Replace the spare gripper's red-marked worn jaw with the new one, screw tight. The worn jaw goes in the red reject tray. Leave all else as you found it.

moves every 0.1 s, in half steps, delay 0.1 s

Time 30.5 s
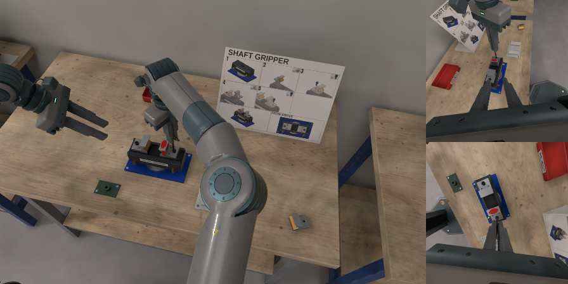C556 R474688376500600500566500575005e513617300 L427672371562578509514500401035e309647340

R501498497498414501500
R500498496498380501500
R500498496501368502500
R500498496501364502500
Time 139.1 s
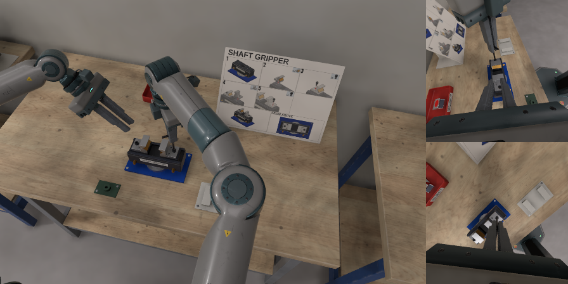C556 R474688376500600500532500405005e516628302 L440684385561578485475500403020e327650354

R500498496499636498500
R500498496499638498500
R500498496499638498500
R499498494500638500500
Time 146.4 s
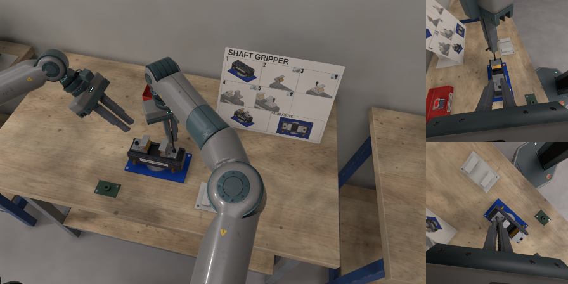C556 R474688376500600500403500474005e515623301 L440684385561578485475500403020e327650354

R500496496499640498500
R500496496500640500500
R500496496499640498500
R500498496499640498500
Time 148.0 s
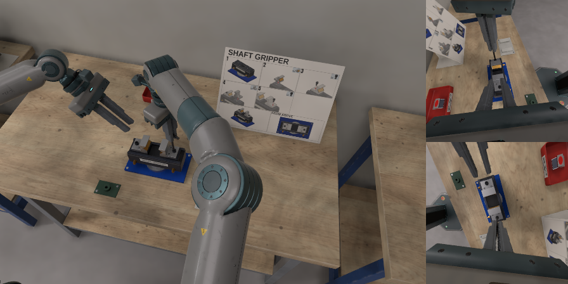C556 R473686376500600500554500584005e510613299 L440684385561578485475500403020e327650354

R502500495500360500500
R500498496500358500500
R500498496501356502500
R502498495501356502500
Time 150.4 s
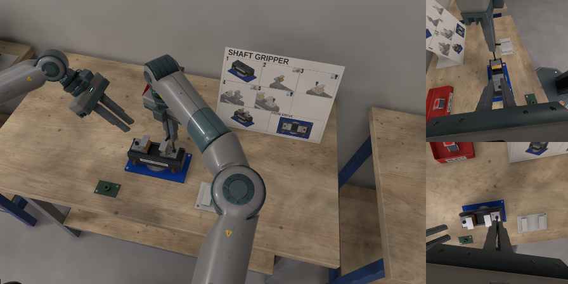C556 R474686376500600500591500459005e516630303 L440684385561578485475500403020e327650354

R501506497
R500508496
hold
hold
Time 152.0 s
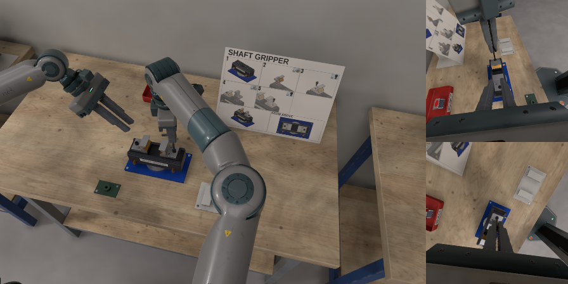C556 R474688376500600500496500400005e516628302 L440684385561578485475500403020e327650354

R500498496500638500500
R500498496500638500500
R500498496500636500500
R500498496500636500500
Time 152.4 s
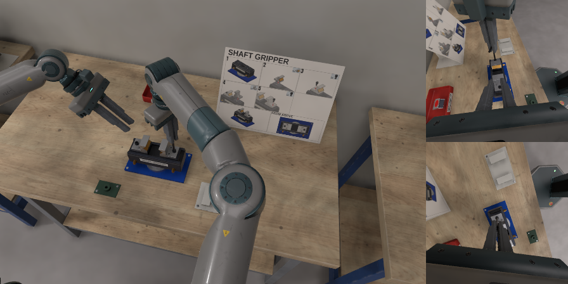C556 R474688376500600500426500432005e516626302 L440684385561578485475500403020e327650354

R500498496500636500500e487484499
R500498496499636498500
R500498496499636498500
R500498496499630498500
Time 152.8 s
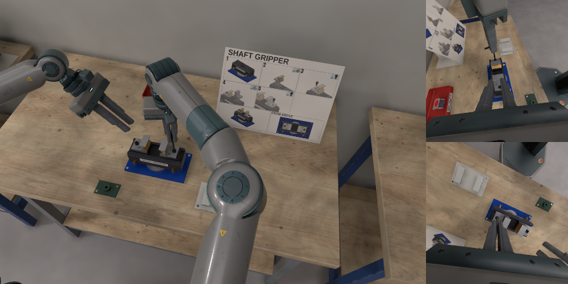C556 R474688376500600500400500503005e515623301 L440684385561578485475500403020e327650354

R500498496500594500500
R500498496500552500500
hold
hold
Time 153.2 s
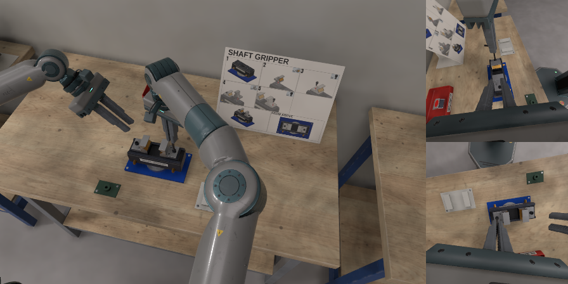C556 R473688376500600500414500551005e514621301 L440684385561578485475500403020e327650354

hold
hold
R500498496500524500500
R500498496500550500500
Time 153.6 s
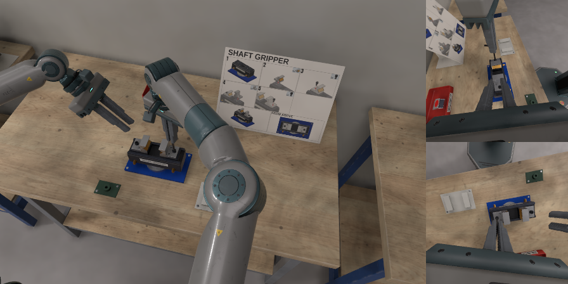C556 R473688376500600500415500552005e514621301 L440684385561578485475500403020e327650354

R500498496500568500500
R500498496500574500500
R500498496500576500500
R500498496500576500500
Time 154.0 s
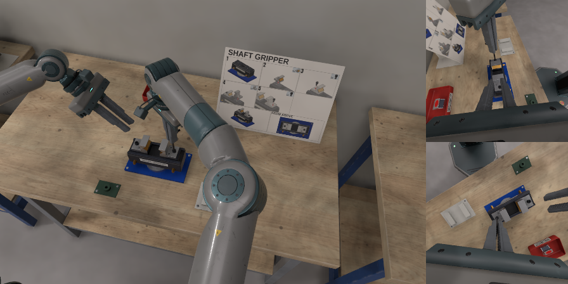C556 R473688376500600500439500579005e514620300 L440684385561578485475500403020e327650354

R500498496500576500500
R500498496500576500500
R501498497500576500500
R501498497498576501500
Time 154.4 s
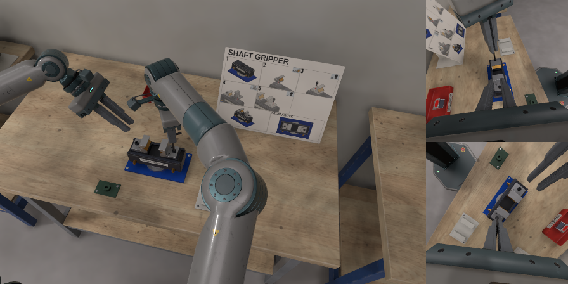C556 R473688376500600500478500598005e513618300 L440684385561578485475500403020e327650354

R501498497498576501500
R501498497499576498500
R500498496499576498500
R501498497501578497500
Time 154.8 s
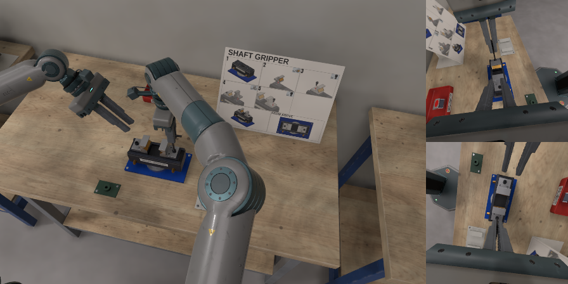C556 R473688376500600500521500598005e512617300 L440684385561578485475500403020e327650354

R501498497502578499500
R501498497500480500500
hold
hold
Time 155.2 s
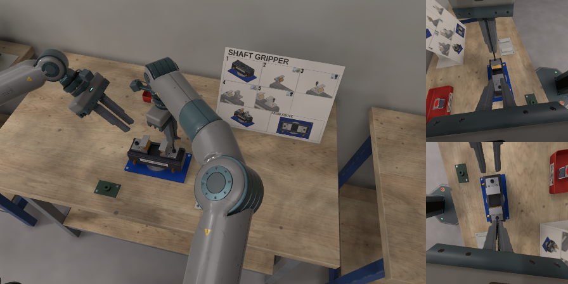C556 R473688376500600499542500591005e511616300 L440684385561578485475500403020e327650354

hold
hold
R500498496500506500500
R500498496500514500500
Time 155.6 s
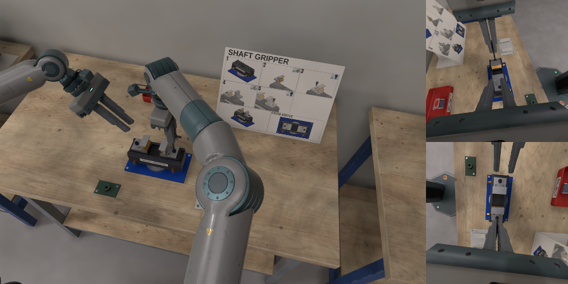C556 R473689376500600499528501596005e511617300 L440684385561578485475500403020e327650354

R501498497500520500500
R501498497500522500500
R501498497500522500500
R501496497502522499500
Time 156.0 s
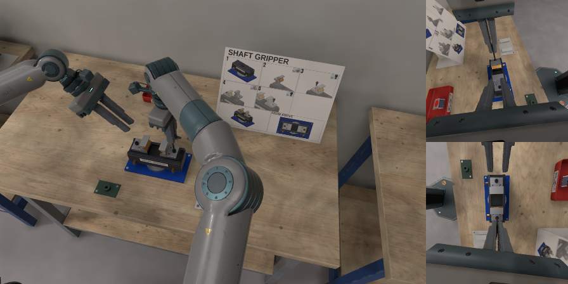C556 R473689376500600499538501592005e511616300 L440684385561578485475500403020e327650354

R501496497502522499500
R501496497503522501500
R501496497501524502500
R501496497502524499500
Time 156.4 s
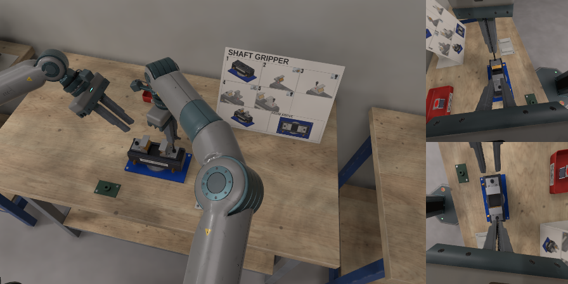C556 R473689376500600499549501587005e511616300 L440684385561578485475500403020e327650354

R501496497502520499500
R501496497502512499500
hold
hold
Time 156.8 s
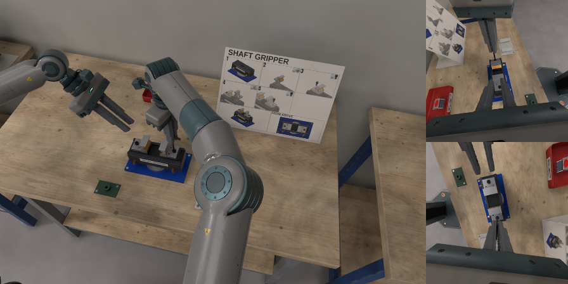C556 R473689376500600499556501583006e511616300 L440684385561578485475500403020e327650354

R501496497502488499500
R499494498502474499500
R501482497502472499500
R500466496
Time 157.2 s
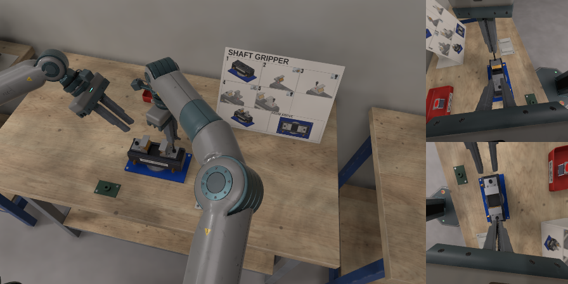C556 R473689376500600499549501587005e511616300 L440684385561578485475500403020e327650354

R500446496503492501500
R502434495503494503500
R510432493507482510500
R519438489512468517500
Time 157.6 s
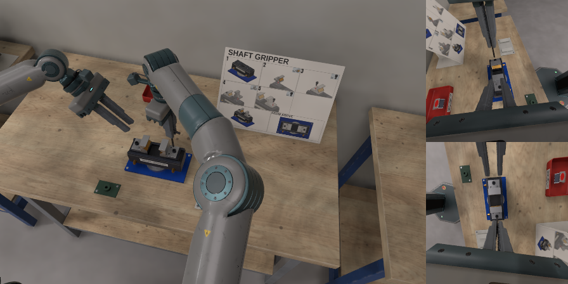C556 R473680376499600501543500590005e510613298 L440684385561577485475500403020e327650354

R529456485517456523500
R533474481519448529500
R535488480521442532500
R535496480523440533500
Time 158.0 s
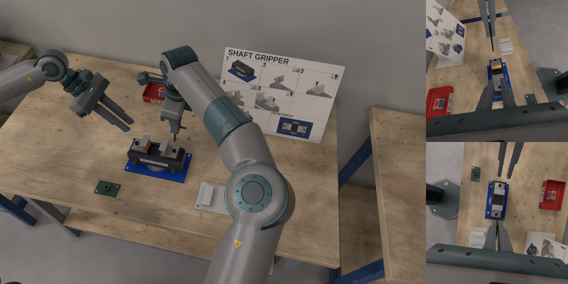C556 R478674374486599508520495598005e523610293 L440684385561577485475500403020e327650354

R535500480525440533500
R534504478527442532500
R534506478529444531500
R536506478533444529500 L505498496500500500503
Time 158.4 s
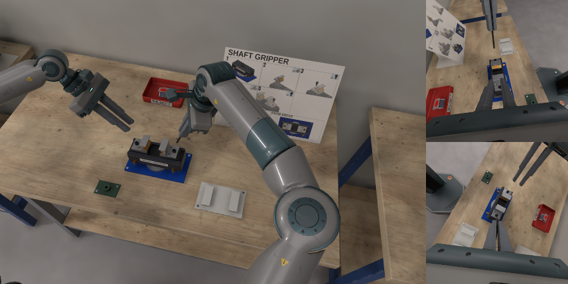C556 R483674372465593514488481597005e543617287 L440684385561577485475500403020e327650354

R536506478536446528500 L525494487499500494500
R537508479539446529500 L550492476497500488505
R537508479543448527500 L583486461495498478500
R537510479545450528500 L609484450494498472505
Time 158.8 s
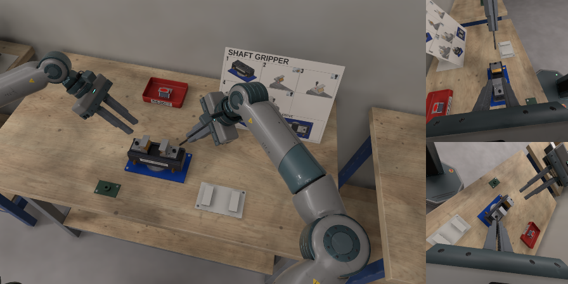C556 R489675369446582518464458583005e557630279 L445684383564575484475500403028e327651354

R535510480547454527500 L625480445494498466500
R534510478549456527500 L629478441493498464505e544526525
R534510478549456527500 L631478440492498462500e546526526
R534510478551458526500 L629478441493496464500
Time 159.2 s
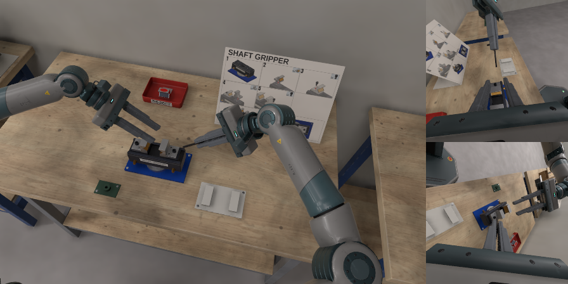C556 R495677366429568521453433557005e568646272 L464681374577562482477500403038e333654358

R534512478551458528500 L613480448493496468500
R534510478551460528500 L591482458495498474500
R531508480545464524500 L558488472
R523506483537472519500 L530492483498500490503
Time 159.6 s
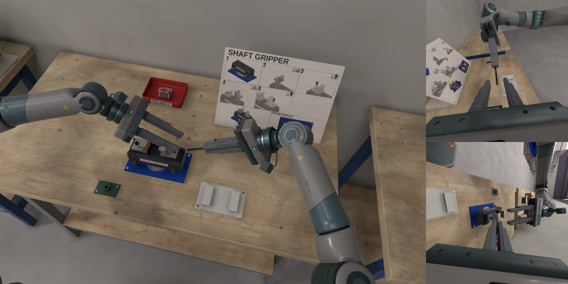C556 R501679362416550520454414524005e572662267 L482678366586547481478500402038e341658361

R514502487523482512500
hold
hold
hold
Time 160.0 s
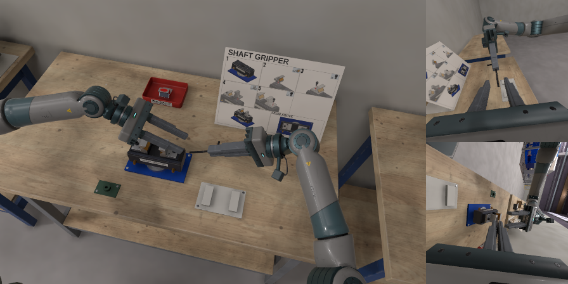C556 R503680361411542517459409508005e571670266 L484678365587545481478500402041e343659362

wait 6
R499498498
hold
hold
L524510494502498499500
L547522488503496501500
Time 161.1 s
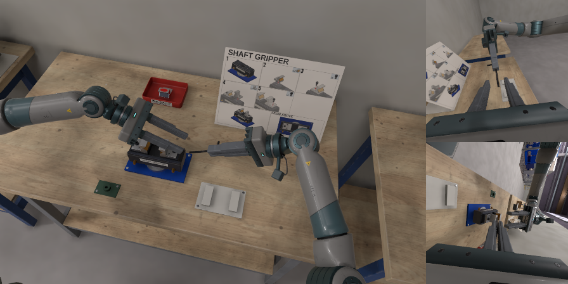C556 R503680361411542517459409508005e571670266 L484678365587544481478500402041e343659362

L564532483
L564532483
L553524486
L535516489
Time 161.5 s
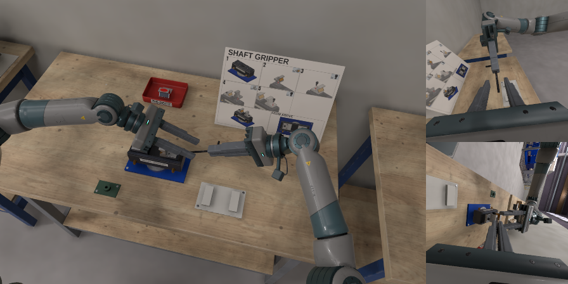C556 R503680361411542517459409508005e571670266 L494683363587545482480501402041e350660365

L519508494
hold
hold
hold
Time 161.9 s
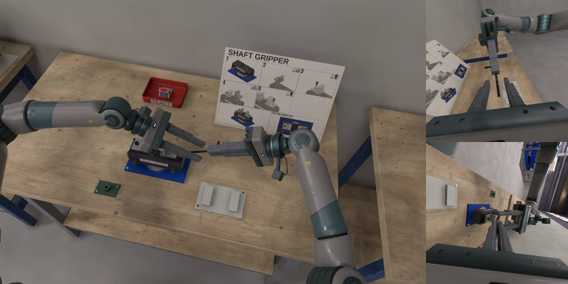C556 R503680361411542517459409508005e571670266 L497685362588545482480501402041e354661366

L500498496500500500460
hold
hold
L499496498
hold
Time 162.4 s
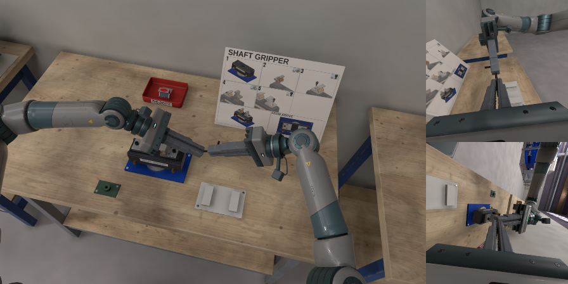C556 R503680361411542517459409508005e571670266 L498685362588545483480501402006e354661366

hold
R500498496500498500500
hold
R500498496
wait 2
R500498496500498500530
hold
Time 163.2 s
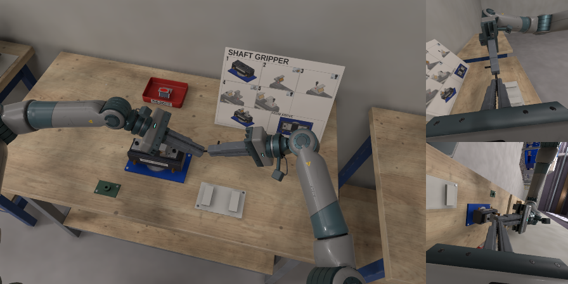C556 R503680361411542517459409507005e571670266 L498685362587545483480501402006e354660366

hold
R499498498
R505494498 L493502499
R519488494 L480508500
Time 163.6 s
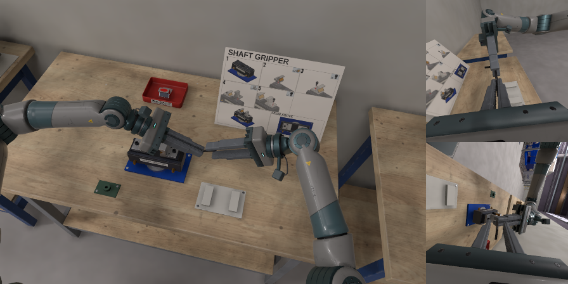C556 R503680361411542517459409507035e571670266 L497684362588545482480501402006e354661366

R537480490500502496500 L483526490501500506500
R557474486499502492500 L499552468504500518500
R575468482496502482500 L526576445506500533500
R593466479495502469500 L550586430509500540500e604460529
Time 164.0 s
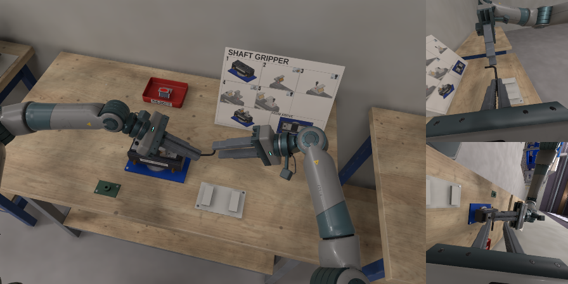C556 R509677360412544517456410508035e572668265 L496690360585550483480501402006e353661366

R600464478493502459500 L565588424509502544500
R600466478493502453500 L568588420509502546500
R590468480491502454500 L560586428508500542500
R575472482493502459500 L548580440508500534500
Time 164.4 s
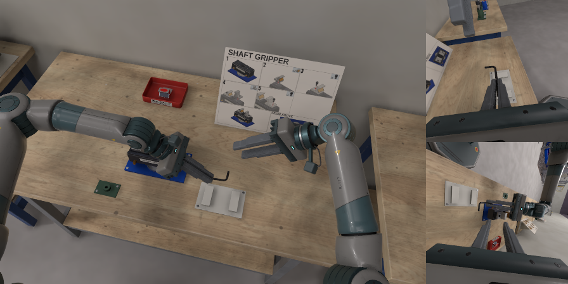C556 R525672356424563516438422512035e575655264 L506705348570570484478500402006e371655370

R551480486493502470500 L532570458506500524500
R529488492 L517552475
R511494495499500492500 L507536490
R501498497 L501522497
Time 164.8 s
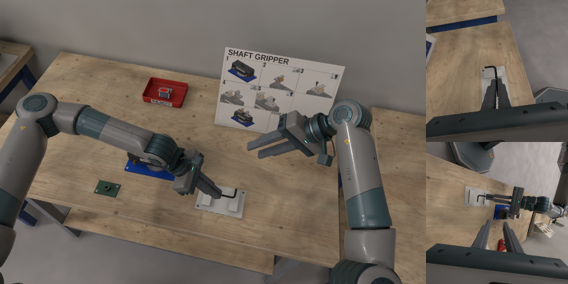C556 R534669355435574514427433515035e574645264 L511716341560579487478501402006e388654371

L499512498
L498504496500500500500
hold
hold
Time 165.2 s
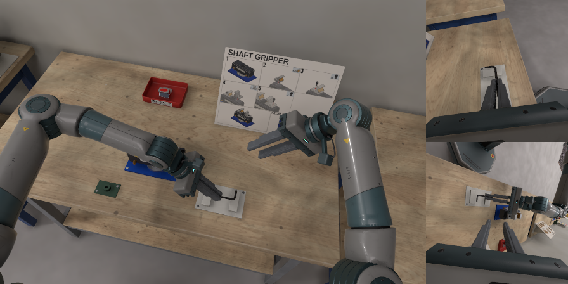C556 R534669355435575514427434515035e574645264 L511719341560579487478500402006e389656371

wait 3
R497498499
hold
hold
L497528499498500496500e497520499
R497498497 L497556499498500495500e495540498
L497566499
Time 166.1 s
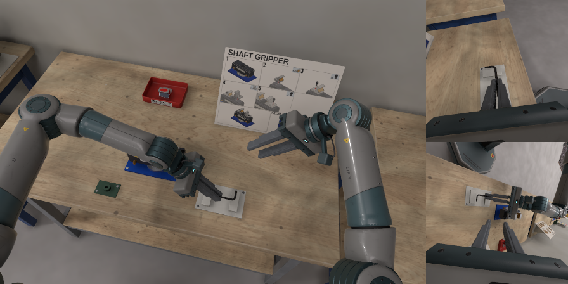C556 R534669355435575514427434515035e574645264 L511719341560579487478500402006e389657370

L497552499
L497528499
hold
hold
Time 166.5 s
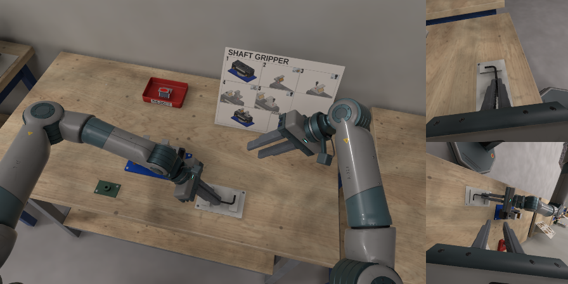C556 R534669355435575514427434515035e574644264 L511729341562577486478500402006e388663370

hold
L499500498
hold
L499500498499500498526
hold
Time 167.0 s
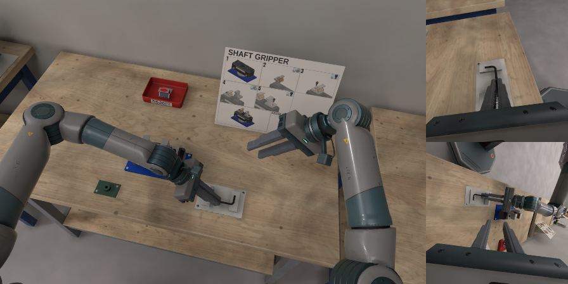C556 R534669355435575514427434515035e574644264 L511729341562577486478500402006e388663370

hold
L499498498500500500500
L496492500
L487484501
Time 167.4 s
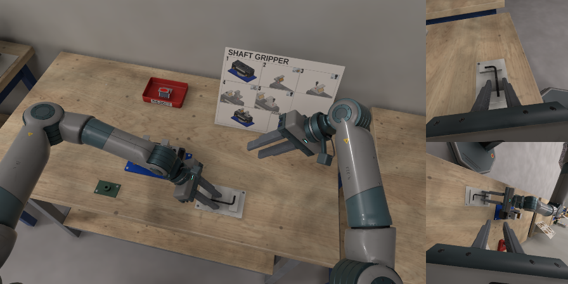C556 R534669355435575514427434515035e574644264 L511729341562577486478499402032e387664370

L479470503
L469458503
L465438504500500500511
L467418504e468448501
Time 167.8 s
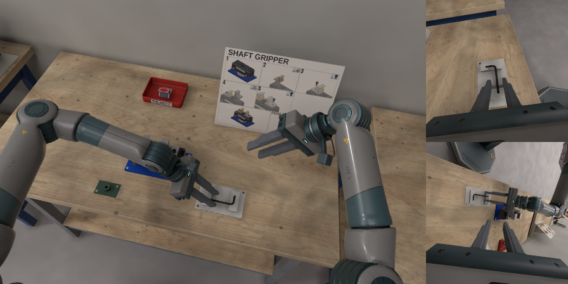C556 R534669355435575514427434515035e574644264 L508725342562577486478499402037e385661370

L469400503501500502515
L469390503
L465386504502500504514
L463386505
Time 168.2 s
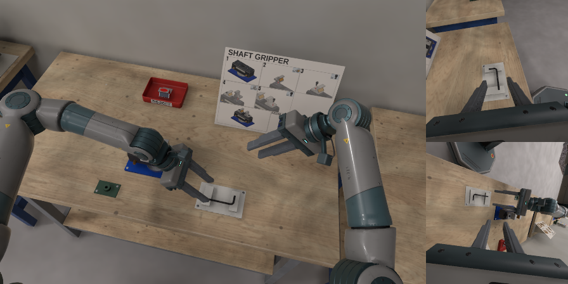C556 R534669355435575514427434515035e574644264 L502709343562578486479500402071e379652370

L465394504501500502508e468440492
L470410502
L478436501
L487464499501500502500
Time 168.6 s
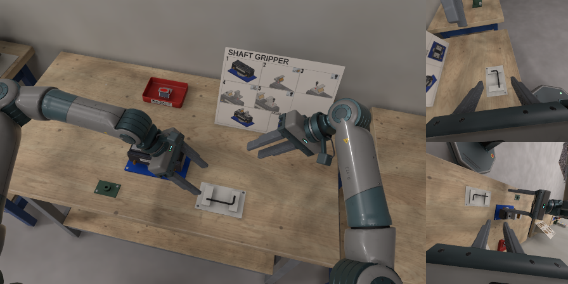C556 R533669355435575514427434515035e574644264 L497692344561578487479500402080e373642369

hold
hold
hold
hold
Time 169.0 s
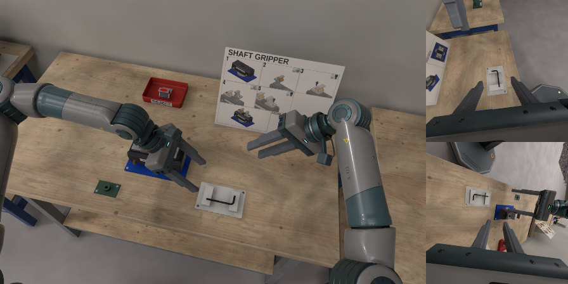C556 R534669355435575514427434515035e574644264 L496690344560579487479500402080e372639369

hold
hold
L499498498
hold
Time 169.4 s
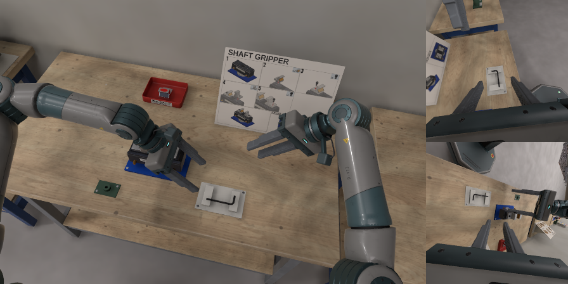C556 R533669355435575514427434515035e574644264 L496689344560579487479500402080e372639369

hold
hold
hold
hold
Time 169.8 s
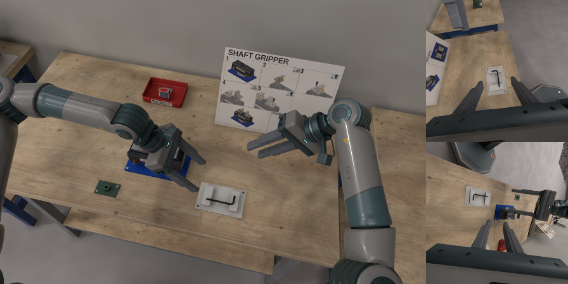C556 R533669355435575514427434515035e574644264 L496689344560579487479500402080e372639369

done
